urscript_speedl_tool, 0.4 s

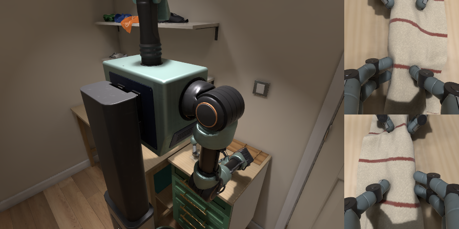R 245 790 823, -33 76 56, 79 -11 61, 35, tips 0 -27 146, 12 25 147, -12 26 147. L 172 792 919, 35 87 -34, -79 8 -61, 25, tips 0 20 144, 12 -21 146, -12 -22 147. Base. Camera 816, -1 48 88, 100 3 0

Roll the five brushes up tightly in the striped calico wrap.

speedl(in_tool([-0.001, -0.009, -0.001, 0.04, 0.00, 0.03]), a=5) # right
rq_move(161) # right
set_thumb([0.000, -0.014, -0.001]) # right
set_index([0.000, 0.007, 0.000]) # right
set_middle([0.000, 0.010, 0.000]) # right
speedl(in_tool([0.001, 0.007, -0.001, -0.04, -0.01, -0.02]), a=5) # left
rq_move(178) # left
set_thumb([0.000, 0.014, 0.000]) # left
set_index([0.000, -0.015, 0.000]) # left
set_middle([0.000, -0.014, 0.000]) # left
set_base([0.000, 0.000, 0.000])
